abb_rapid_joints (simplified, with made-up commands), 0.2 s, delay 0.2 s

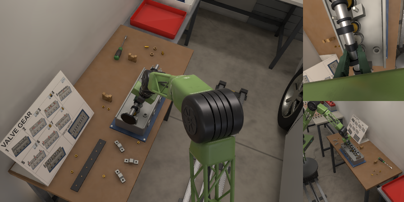R joints 6 30 105 17 30 27, 873 -50 136, 30 12 -95, -68 -66 -30, 21. Torso joints 548. Base. Camera 194 300 1205, 50 -31 -81, -40 -91 11
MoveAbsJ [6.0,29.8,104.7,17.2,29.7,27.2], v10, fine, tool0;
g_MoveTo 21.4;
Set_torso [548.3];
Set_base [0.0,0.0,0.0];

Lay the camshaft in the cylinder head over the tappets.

MoveAbsJ [5.9,30.1,106.2,17.1,26.6,26.7], v30, fine, tool0;
g_MoveTo 0.0;
Set_base [-0.1,0.0,0.0];
